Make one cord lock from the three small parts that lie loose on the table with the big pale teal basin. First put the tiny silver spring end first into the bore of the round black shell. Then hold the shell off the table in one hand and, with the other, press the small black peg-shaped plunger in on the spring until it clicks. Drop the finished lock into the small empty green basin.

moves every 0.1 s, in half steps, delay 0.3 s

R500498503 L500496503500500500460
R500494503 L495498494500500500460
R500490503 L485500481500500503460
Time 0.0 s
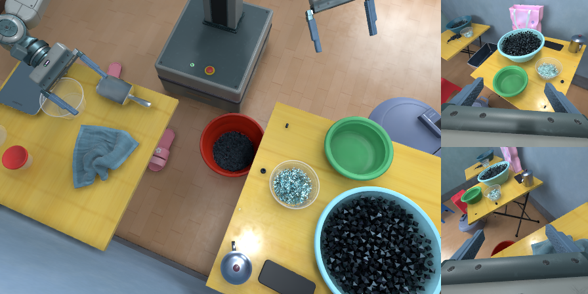C572 R410672335572548450434525429110e402629446 L565650354528554420405524483110e610605464

R499484501 L468504459500498506500
R499480501 L452506438500498508500
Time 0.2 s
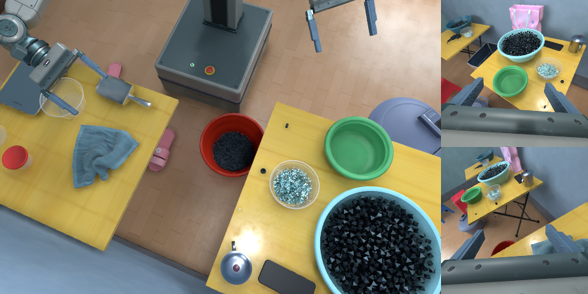C572 R410672335572548450434525429110e402629446 L565650354528554420405524483110e610605464

R499474501 L439508417501498510460
R499468501 L431508406502498511460
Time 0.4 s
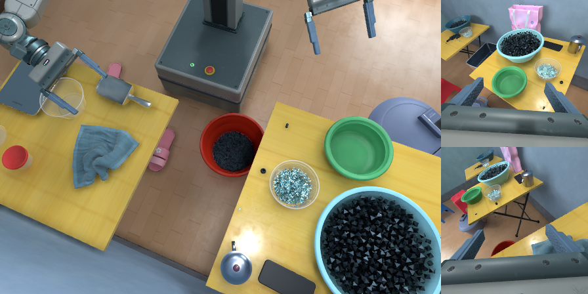C572 R410671335572548450434525429110e402629446 L564650352528554420404523483100e608606463

R499462501 L427508401504498513466
R500454503 L426510403504498513500
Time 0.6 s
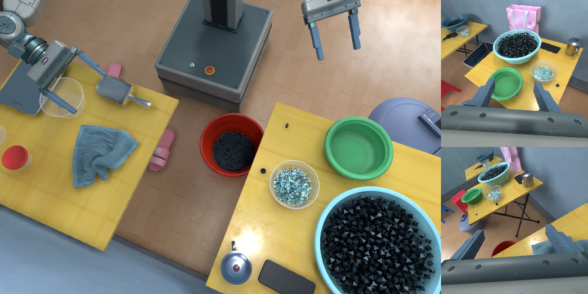C572 R410669335572548450434525429110e402629446 L560651346527555421404521482060e602613462

R500450503 L427510404505498512500
R500446503 L427510404507498510500
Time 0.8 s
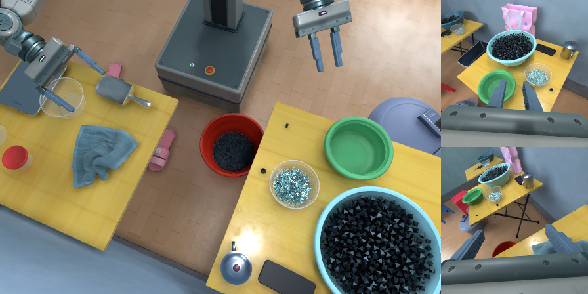C572 R410667335572548450434525429110e403630447 L554653337526556421403518481019e592622457

R500444503 L427508404507498510500
R500444503 L427510401507498510500
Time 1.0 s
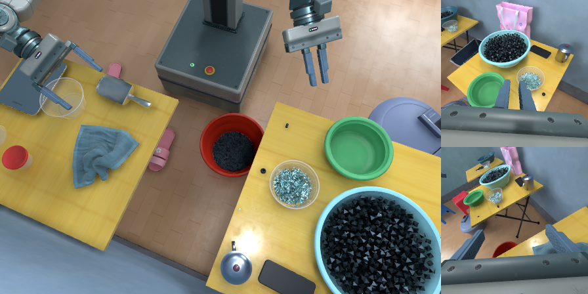C572 R410663335572548450434525429110e403630447 L547654328524558422403514480015e582629450

R500444503 L429508403509498510500
R500444503 L427508404509500510500
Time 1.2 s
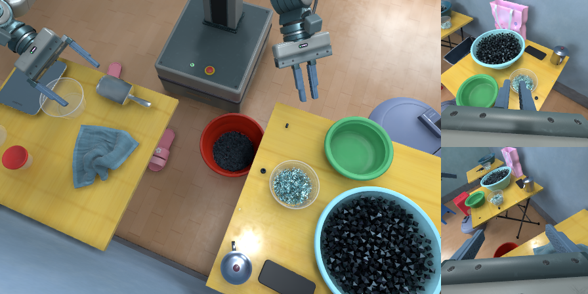C572 R410658335572548450434525429110e403630447 L541655319523561424403512480015e572634443

R500446503 L427508404511500509500
R500448503 L427508404511500509500
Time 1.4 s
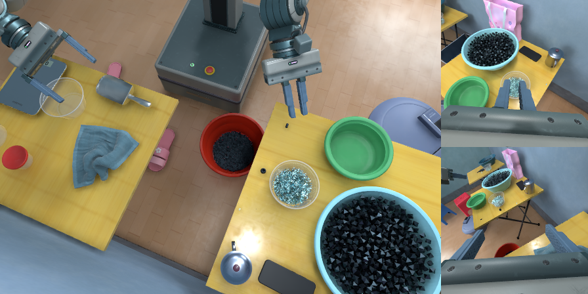C572 R410653335572548450434525429110e403630447 L534656310522563425403509479015e562636434

R500452503 L427508404511500509500
R499458501 L427508404511500509500
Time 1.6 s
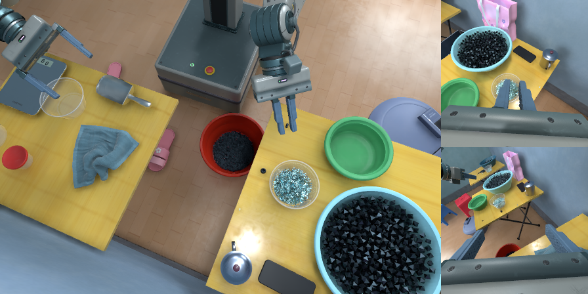C572 R410649335572548450434525429110e403630447 L528657301520566428402507480015e553637425

R500464503 L428508408511500509500
R500470503 L432504413510500508500
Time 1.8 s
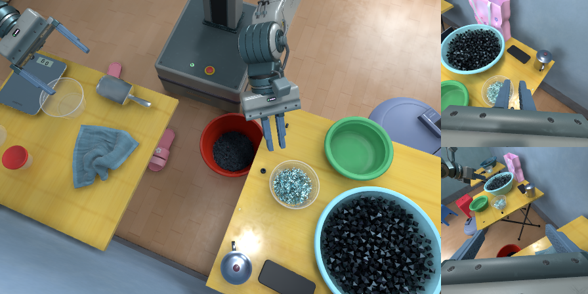C572 R410644335572548450434525429110e403630447 L521658292518569430402505480015e545636417

R501476501 L444504429510502508500
R501482501 L459500448507502505500
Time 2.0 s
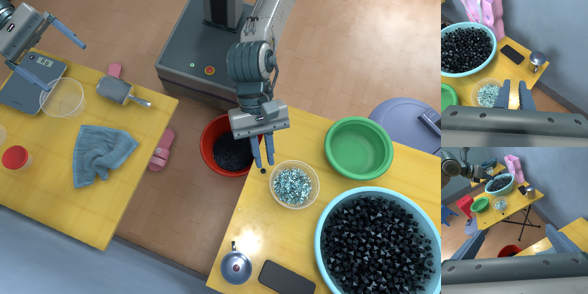C572 R410641335572548450434525429110e403629447 L515660283516572433402503480015e537633408

R501488501 L476500470
L489498488501500501500
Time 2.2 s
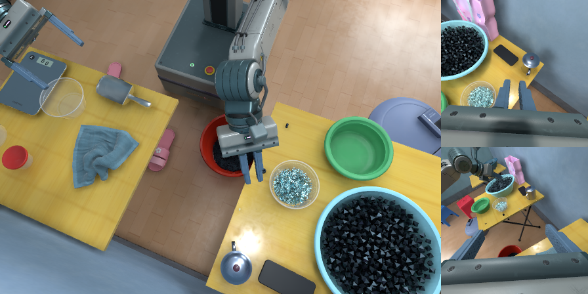C572 R410638335572548450434525429110e402629446 L509660275515575435402501480015e530629399

R500494503
hold
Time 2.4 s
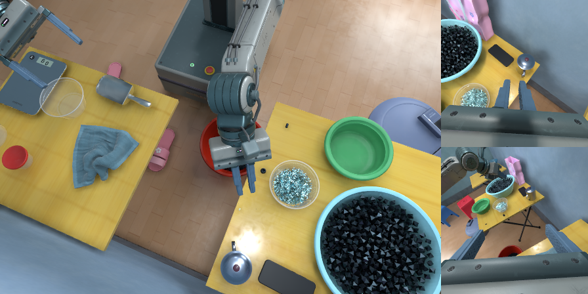C572 R410637335572548450434525429110e402629446 L505661271513576437402500480015e526625393

hold
hold
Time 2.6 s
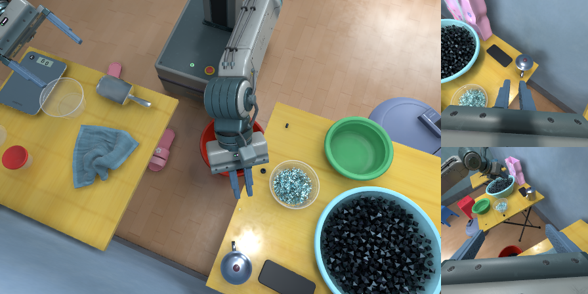C572 R410637335572548450434525429110e402629446 L504661270513577437402500480015e525624391

hold
hold
R501496504 L501494504
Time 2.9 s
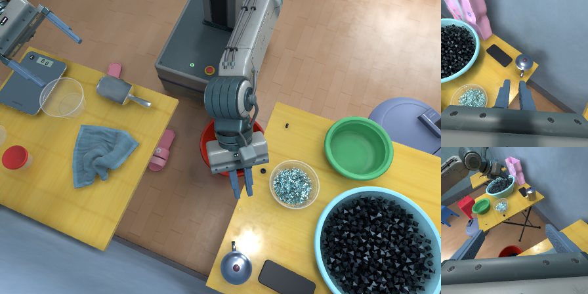C572 R410637335572548450434525429110e402629446 L504661270513577437402500480015e525624391

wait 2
R500496503
hold
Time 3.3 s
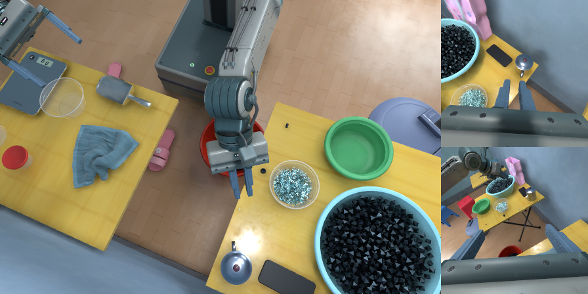C572 R410637335572548450434525429110e402629446 L505661270513577437402500480015e525624391

hold
hold
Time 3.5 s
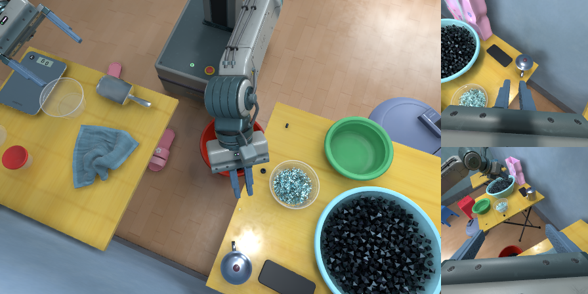C572 R410637336572548450434525429110e402629446 L505661270513577437402500480015e525624391

R500502503 L500500503
R500512503e497512497 L500510503e497512494
R500524503e499526496 L500522503e497524494
R500536503e499540496 L501536501e497538494
R500544500e499544496 L500544500e497544494
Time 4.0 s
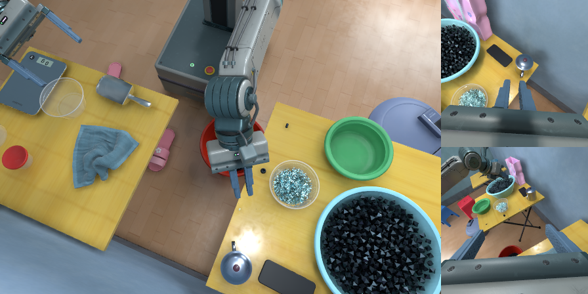C572 R410637336572548450434525429110e402629446 L505661270513577437402500480015e525624391

R500554500e499548499 L500554500e497548497
R501558501e499550499 L500556503e497548497
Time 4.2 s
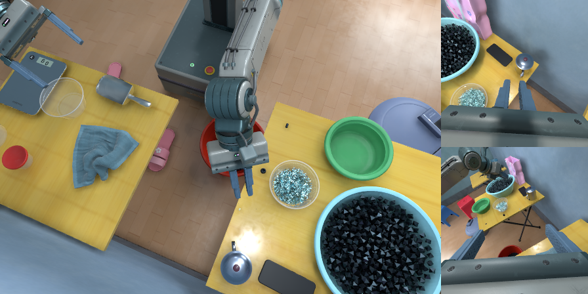C572 R410639336572548450434525429110e402631446 L505663270513577437402500480015e525626391

R500556503e500550500 L500554503e497548497
R500550503e499548499 L500550503e497548497
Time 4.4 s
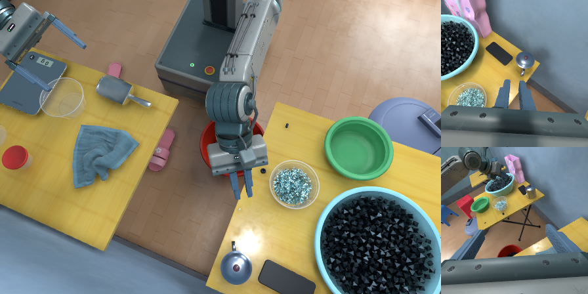C572 R410643336572548450434525429110e402635446 L505667270513577437402500480015e525630391

R500548503e499548499 L500548503e497546497
R500546503e499546496 L500544503e497546497
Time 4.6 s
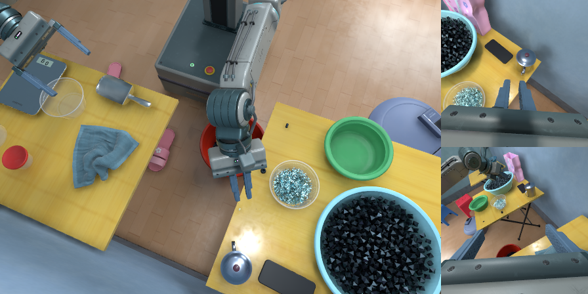C572 R410648335572548450434525429110e402640446 L505673270513577437402500480015e525634391

R500544503e499546496 L501542501e499546496
R500544503e499548496 L501544501e497546494
